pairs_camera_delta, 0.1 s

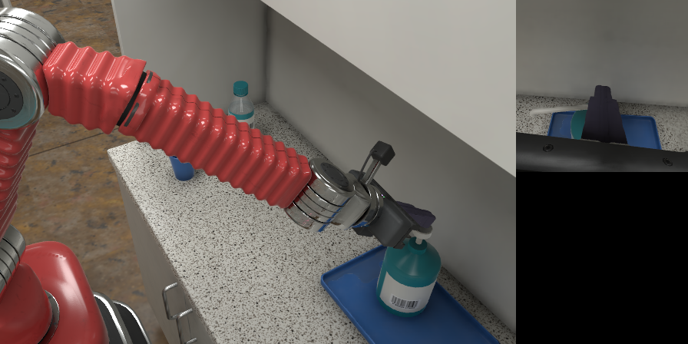R 283 79 856, 74 18 65, 44 59 -67, 0. Camera 857, 0 -75 -66

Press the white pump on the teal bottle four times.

position x=+0 y=-1 z=+0 rotation rx=-0.1 ry=-0.2 rz=+0.2
